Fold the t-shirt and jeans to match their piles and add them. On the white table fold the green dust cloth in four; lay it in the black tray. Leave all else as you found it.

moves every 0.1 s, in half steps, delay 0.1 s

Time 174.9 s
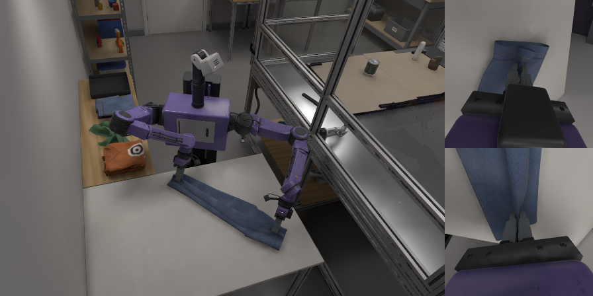C544 R469824519483591462462458418007e408733520 L588823448478585452465447423008e621770556

R503494507 L503496510
R503496510 L505498511
R506498519508500496500 L510498520508500496500
R509500529517500493500 L519498528515500493500
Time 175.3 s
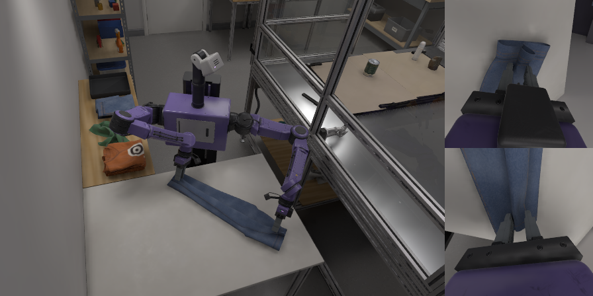C544 R470823520483591462461459418026e408733520 L589823450478585453465448422026e621769557

R511500535525500489500 L519496536521500491500
R513498534527500487500 L516496536523500489500
R516494526527500487500 L509492536524500488500
R519490518527500487500 L503486534524500488500
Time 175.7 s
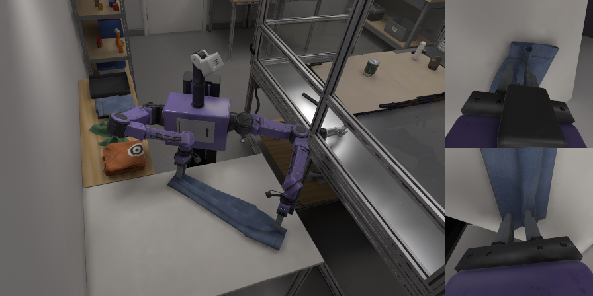C544 R472823526489596476459474413026e403737520 L592822456483592464462460416026e621769557

R523476512527500487500 L495472534525502489500
R524458508527500487500 L493460534525500489500
R525438506527500487500 L491444533525500489500
R523428502527500487500 L489438532523500489500
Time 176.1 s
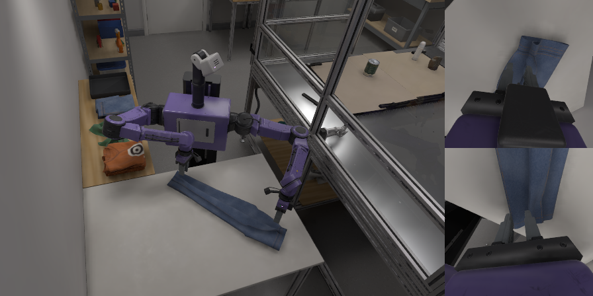C544 R476817528496600491458491410026e397740521 L591816462490597477460475412026e621769555

R516444502519500491500 L494452523
R509468501 L496474512508500496500
hold
hold
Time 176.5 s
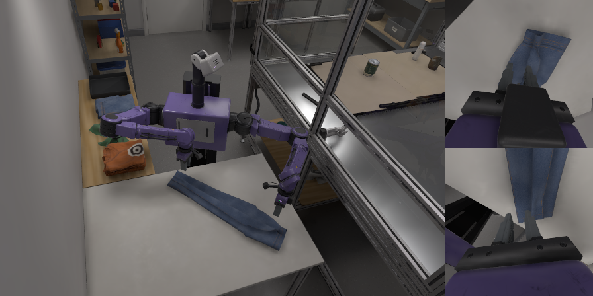C544 R478810528500600499458500409026e395740522 L590810465493598484459482411026e620768553

hold
R505502476497500500494 L472500494502500501495e493510483
R514502453495500504489 L447500491503500500490e488514469
R520504435492500504500 L426502486e484518457
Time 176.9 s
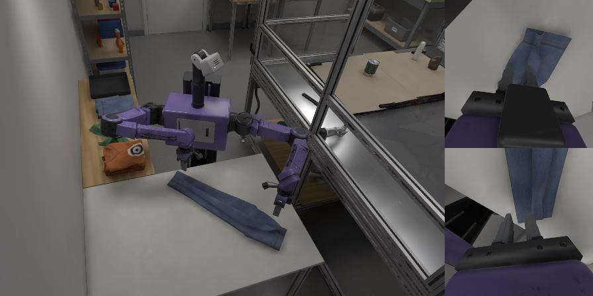C544 R479810525500600498458498409015e396740522 L587810464492599485459483410016e619770550

R522504432492500504495 L423504484501500498495e481516452
R520506435490500503500 L426506483501500498500e480518453
R520506438490500503497 L427506484503500500497
R519508440490500503500 L428508483
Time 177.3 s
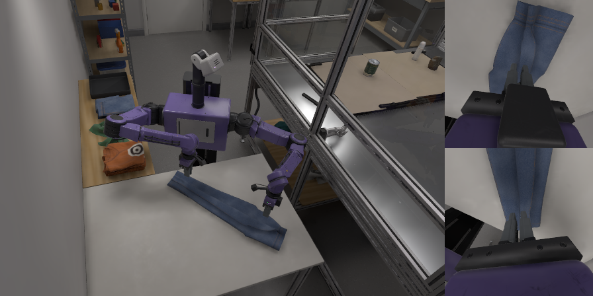C544 R482810515497600494458494410004e400739520 L576811462493599486459484410007e617772544

R519512440490500503495 L431510482503500500493
R519512442490500503500 L432512481
R518514444490500503500 L435512480
R521518444493500503500 L434516479
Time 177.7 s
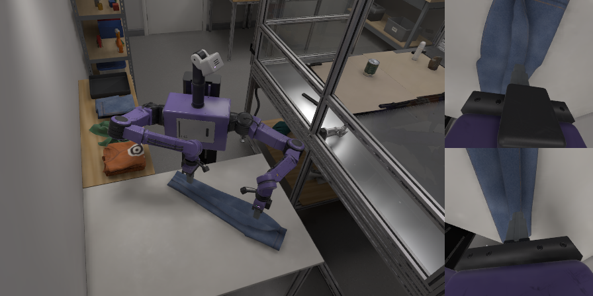C544 R485812505495599489458488410000e406738518 L564812458494599487459486410000e613774536

R524526443 L433520476500500500500e462518450
R523534448 L434532475e463524456
R523544458 L442542478e465528463
R518550476 L461552486
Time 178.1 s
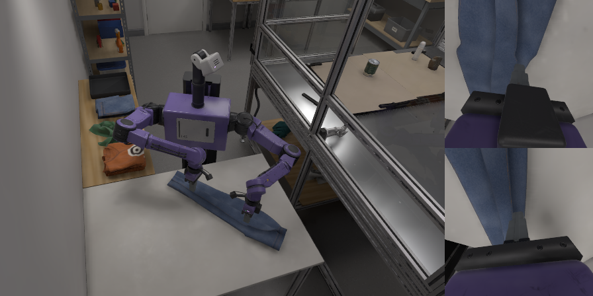C544 R489817496494599487458486410000e411740516 L553816454494599488459486410000e607776528

R512554494 L481556499
R511540513 L502542518
R512520524 L513522537
R514506532 L520504547
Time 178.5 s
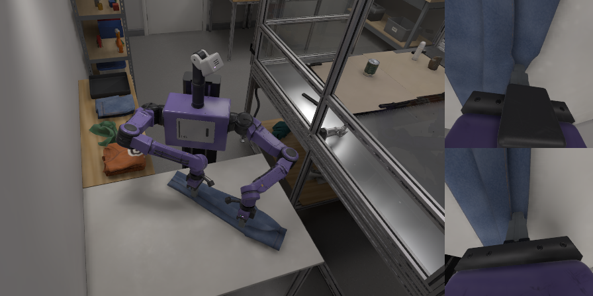C544 R491825495494599487458486410000e415745513 L550825455494599488459486410000e605780526

R514500535 L522498551
R515498533 L524498549
R515498531 L524500549e528494543
R515498533 L524498549
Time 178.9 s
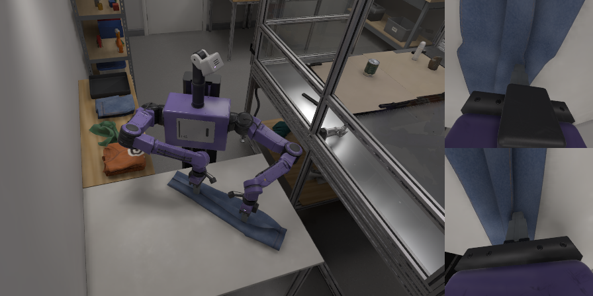C544 R494825501494599487458486410000e418745513 L554825464494599487459486410000e612778535

R515498533 L522498551
R515496533 L522496551
R514496532 L522496551
R514496532 L524496549
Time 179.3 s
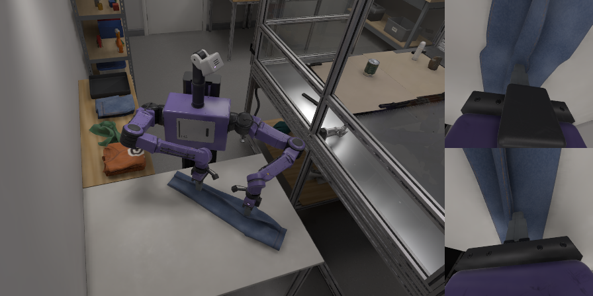C544 R497825507494599487458486410000e420744513 L558824472494599487459486410000e616775543

R515496533 L522494548
R515494533 L522494548
R515490533 L522492551
R516470536 L525478555
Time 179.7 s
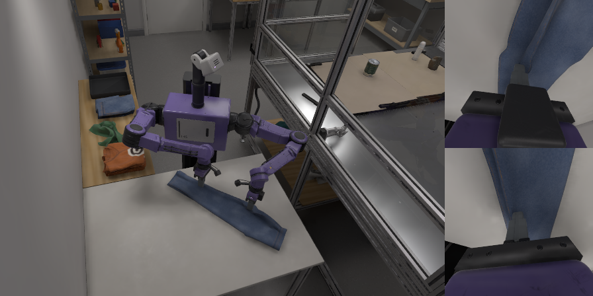C544 R499824512495599487458486410000e423744513 L562823481494599487459486410000e620771551

R513450539 L528460557
R497434538 L535444547
R474432533 L544438534
R443436521 L554434521
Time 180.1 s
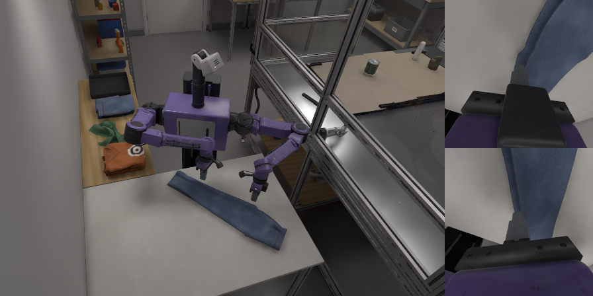C544 R500816518495599487458486410000e423741514 L566817488494599487459485410000e622767560

R425444512 L554434514
R436462506 L540452509
hold
hold
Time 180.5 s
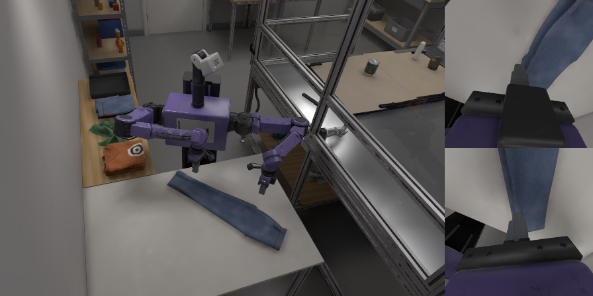C544 R489807520495599487458486410000e411735518 L574807491494599487459486410000e623763569

hold
hold
R483500503503514500510 L511494481501516498510
R466500505505528496509 L521488464501530498509
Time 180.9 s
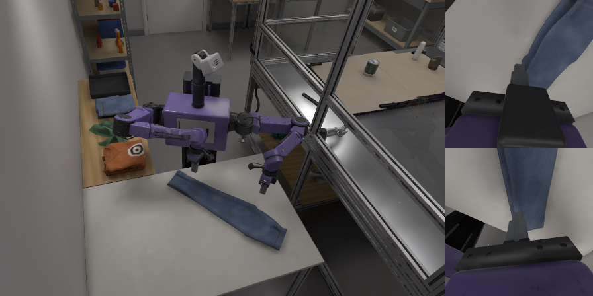C544 R489807520494599487457486411001e410735518 L575807491494599488457486411000e623763568

R453500508506540495500 L530486445502540497500
R453500508506544495503 L532488442502544497511
R454500509506546495500 L531490443502544497500
R457500508506546495505 L530492445502544497515
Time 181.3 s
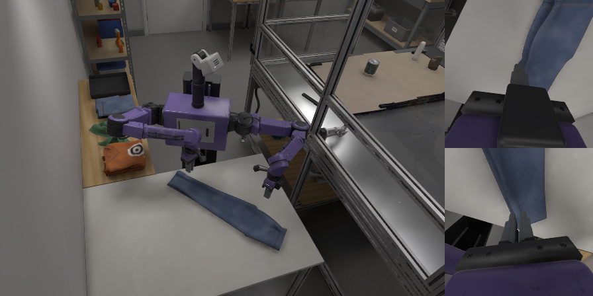C544 R482807521495600492439490421011e403737520 L580805482493599490439488422010e622765562

R460500508505544494500 L529494447502544497500
R463502507506544495503 L527496446502544497503
R466502505507544493500 L524496446501544498500e485520449
R469502505507544493504 L523498448501544498504e480520449
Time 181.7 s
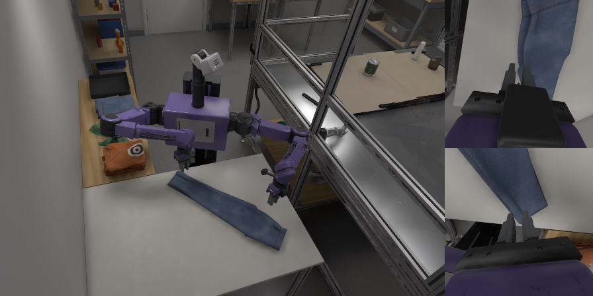C544 R475807523498600497418496442018e393741523 L585804472492600495419490442018e620768551

R473500503505544494500 L520498448501544498500e482516450
R476500502504544495504 L519500450501544498504
R477504501502544494500 L516502450498544499500
R480508500502544494503 L516506450497544500503
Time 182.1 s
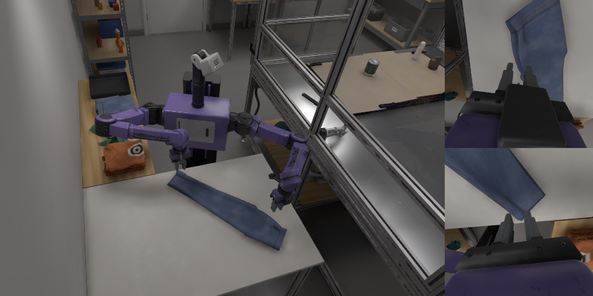C544 R471807523501600499407500463026e388743526 L588804465491600498408491462026e617770545

R481510499500544493500 L515508452499544502500
R483512500500544493504 L515510452499544502504
R483516500500544493500 L515514452499544502500
R484518501499544494504 L515516452499544502504
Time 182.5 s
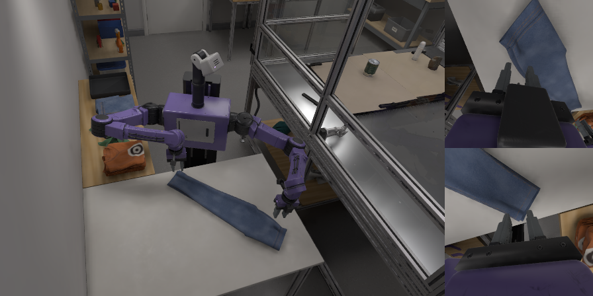C544 R467809523505600499401505491033e381747529 L591805455489599500401489491033e612772535

R486520499499544494500 L512518452499544502500
R487520501499544494503 L511520454499544502503
R489524502500544493500 L510524455497544500500
R490524500500544493504 L510526455497544500504
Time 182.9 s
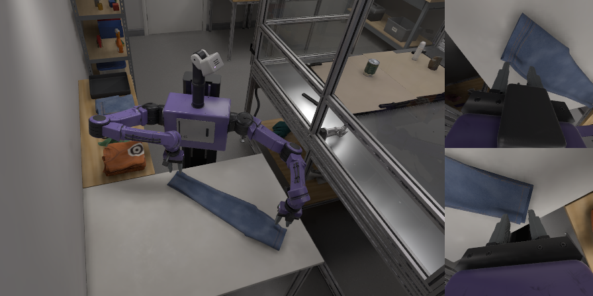C544 R465813523508600497402509517040e377750532 L594809447488599503402488517040e607774527

R493526500500544493500 L507528456499544502500e462498457
R496524499501542496500 L505528459500542500500
R497518500501530496500 L504520471500530500500
L501510486498516499500
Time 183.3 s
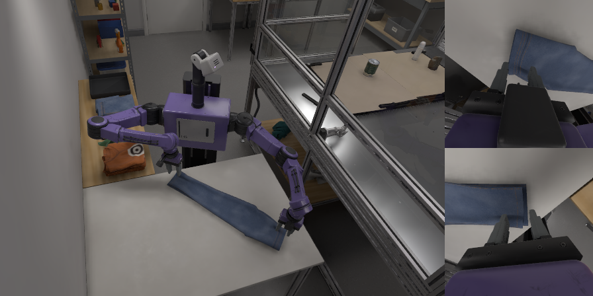C544 R464817523511599495408512538044e375753533 L595813441488599505408487538044e602774521

L502502497
hold
hold
R500510500
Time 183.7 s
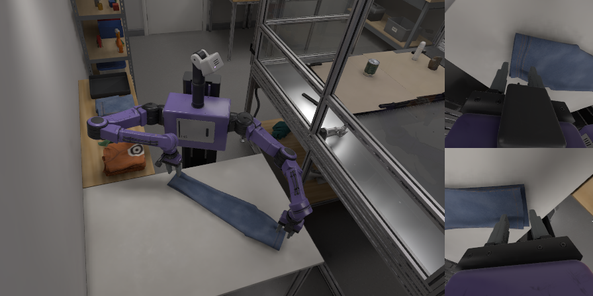C544 R464817523511599495410513542044e374754533 L595814440489599505410488542044e600774520

R500518500
R500530503
R500534503
R500538503
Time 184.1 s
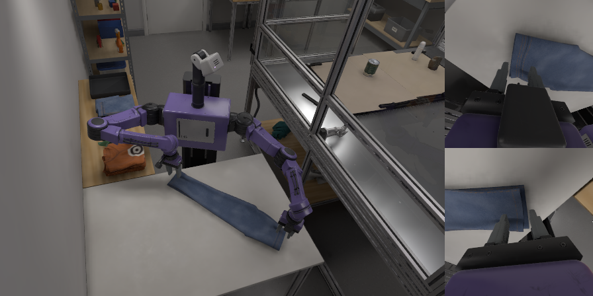C544 R464821523511599495410513542044e375756532 L595814440489599505410488542044e600774520

R502538501
R502536501
R500530503
R499518502
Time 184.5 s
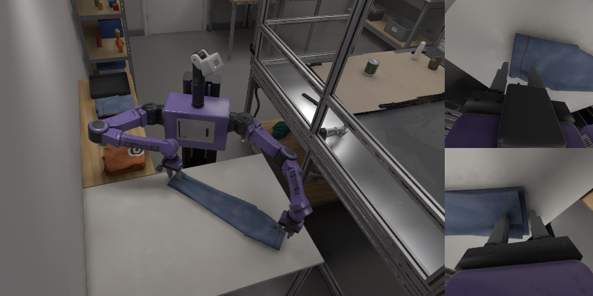C544 R464827523511599495410513542044e375758531 L595814440489599505410488542044e600774520

hold
hold
R500504500500500500495
hold
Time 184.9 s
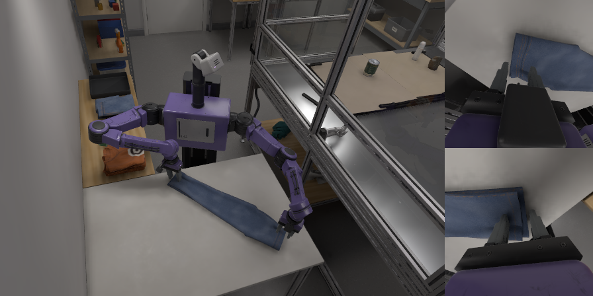C544 R464828523511599495410513542040e375759531 L595814440489599505410488542044e600774520

R503502500500500500493
R504502498
R504502498500500500492
R505502496
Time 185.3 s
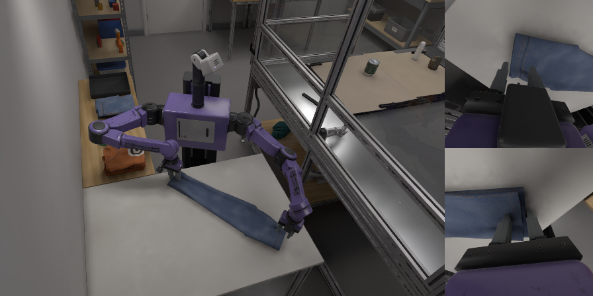C544 R465828523511599494410513542026e376759531 L595814440489599505410488542044e600774520

R504502498500500500494
R504502498
R504502498500500500493
R504502498
